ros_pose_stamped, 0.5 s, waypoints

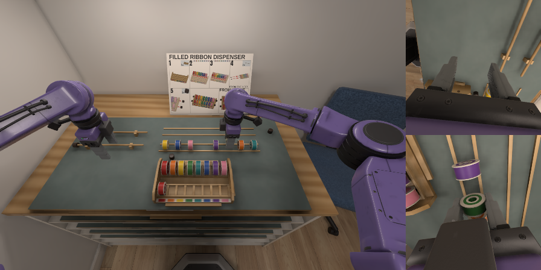R 567 -109 61, 0 0 -100, 100 0 0, 42. L 467 323 145, 0 0 -100, 100 0 0, 57. Base. Camera 129 0 594, 66 0 -75, 0 -100 0
right_pose: {position: {x: 0.5669, y: -0.1089, z: 0.0613}, orientation: {x: 0.708, y: 0.706, z: 0.001, w: 0.000}}
right_gripper: {position: 0.0423}
left_pose: {position: {x: 0.4672, y: 0.3230, z: 0.1451}, orientation: {x: 0.706, y: 0.708, z: -0.001, w: 0.002}}
left_gripper: {position: 0.0568}
base: {forward: 0.0000, left: 0.0000, turn_left: 0.000}

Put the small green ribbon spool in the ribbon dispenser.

right_pose: {position: {x: 0.5664, y: -0.1088, z: 0.0938}, orientation: {x: 0.708, y: 0.706, z: -0.002, w: 0.000}}
right_gripper: {position: 0.0320}
left_pose: {position: {x: 0.4669, y: 0.3232, z: 0.1452}, orientation: {x: 0.707, y: 0.708, z: -0.001, w: 0.002}}
